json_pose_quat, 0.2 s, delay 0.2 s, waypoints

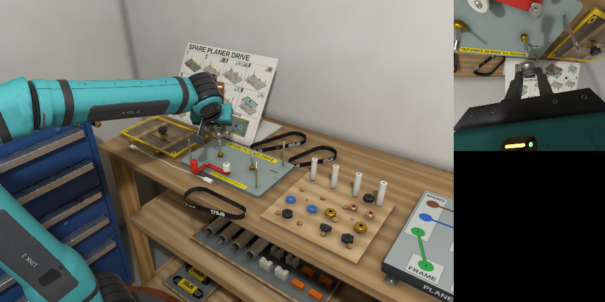R 529 -102 124, 63 20 -75, -32 95 -1, 28. Camera -297 -589 612, 75 42 -51, 46 -89 -5
{"arm": {"position": [0.529, -0.102, 0.124], "rotation": [0.353, -0.151, 0.922, 0.053], "gripper": 0.028}}

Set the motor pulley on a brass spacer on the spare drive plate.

{"arm": {"position": [0.538, -0.097, 0.108], "rotation": [0.354, -0.151, 0.921, 0.054], "gripper": 0.018}}
